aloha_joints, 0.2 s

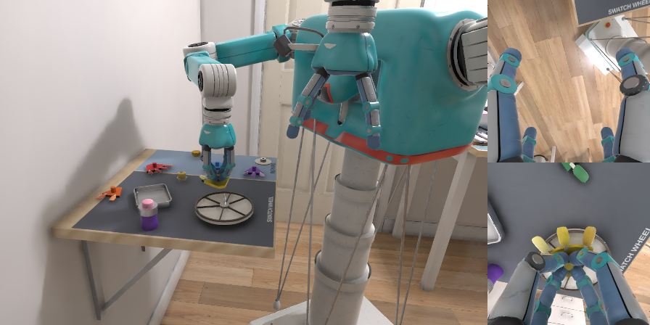R joints 76 27 -74 98 -102 88 143, 403 -41 80, -1 0 -100, -52 85 0, 7, tips 0 -9 122, 10 0 122, 0 11 123, -10 0 123. L joints 79 71 -51 132 -72 99 -10, 323 238 264, -1 -1 -100, 0 -100 1, 126, tips 0 73 123, 73 0 123, 0 -73 123, -73 0 123. Torso joints 444. Base. Camera 632 583 383, -40 -84 -38, -91 41 3
[1.377, 1.243, -0.887, 2.299, -1.249, 1.732, -0.172, 1.00, 0.000, 0.073, 0.123, 0.073, 0.000, 0.123, 0.000, -0.073, 0.123, -0.073, 0.000, 0.123, 1.324, 0.479, -1.288, 1.715, -1.775, 1.534, 2.494, 0.05, 0.000, -0.009, 0.122, 0.010, 0.000, 0.122, 0.000, 0.011, 0.123, -0.010, 0.000, 0.123, 0.444, 0.000, 0.000, 0.000]

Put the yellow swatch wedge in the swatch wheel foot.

[1.377, 1.243, -0.887, 2.299, -1.249, 1.732, -0.173, 1.00, 0.000, 0.073, 0.123, 0.073, 0.000, 0.123, 0.000, -0.073, 0.123, -0.073, 0.000, 0.123, 1.297, 0.483, -1.299, 1.724, -1.808, 1.503, 2.504, 0.00, 0.000, 0.001, 0.116, -0.005, 0.000, 0.114, 0.000, -0.007, 0.113, 0.005, 0.000, 0.114, 0.444, 0.000, 0.000, -0.001]
